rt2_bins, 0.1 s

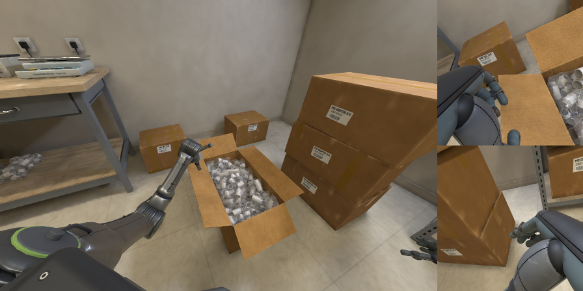R 626 -568 431, 51 59 -63, 67 -73 -15, 114, tips 18 -13 147, 25 124 148, 5 125 149, -15 125 145, -33 123 122. L 686 398 470, 12 -10 -99, -61 -79 1, 28, tips 19 -24 128, 19 -87 130, 7 -52 88, -12 -48 78, -26 -47 71. Camera 135 32 1062, 76 31 -57, 37 -93 0

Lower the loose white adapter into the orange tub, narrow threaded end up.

0 128 128 128 128 128 128 0 128 128 128 128 128 128 128 128 128 128 128 128 128 128 128 136 113 122 133 131 127 193 128 128 128 128 128 128 128 128 128 128 128 128 128 128 128
